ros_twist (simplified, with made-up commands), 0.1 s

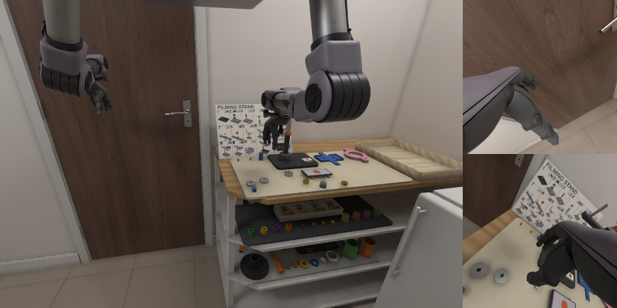R 310 -279 170, 0 -1 -100, 100 3 0, 58, tips 15 10 124, 24 83 126, 5 83 126, -11 40 66, -27 38 60. L 592 424 272, 0 0 -100, -100 0 0, 96, tips 15 12 123, 26 -105 124, 5 -106 125, -16 -106 122, -40 -102 103. Base. Camera -480 37 471, 91 -17 -38, -19 -98 1

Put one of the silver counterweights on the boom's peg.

right_twist: {linear: {x: -0.067, y: 0.075, z: -0.230}, angular: {x: 0.03, y: -0.05, z: 0.63}}
right_gripper: {position: 0.058}
right_thumb: {thumb_x: 0.000, thumb_y: 0.000, thumb_z: 0.000}
right_index: {index_x: 0.000, index_y: 0.000, index_z: 0.000}
right_middle: {middle_x: 0.000, middle_y: 0.000, middle_z: 0.000}
right_ring: {ring_x: 0.000, ring_y: 0.000, ring_z: 0.000}
right_little: {little_x: 0.000, little_y: 0.000, little_z: 0.000}
left_twist: {linear: {x: 0.000, y: 0.000, z: 0.000}, angular: {x: 0.00, y: 0.00, z: 0.00}}
left_gripper: {position: 0.096}
left_thumb: {thumb_x: 0.000, thumb_y: 0.000, thumb_z: 0.000}
left_index: {index_x: 0.000, index_y: 0.000, index_z: 0.000}
left_middle: {middle_x: 0.000, middle_y: 0.000, middle_z: 0.000}
left_ring: {ring_x: 0.000, ring_y: 0.000, ring_z: 0.000}
left_little: {little_x: 0.000, little_y: 0.000, little_z: 0.000}
cmd_vel: {linear: {x: 0.000, y: 0.000}, angular: {z: 0.00}}
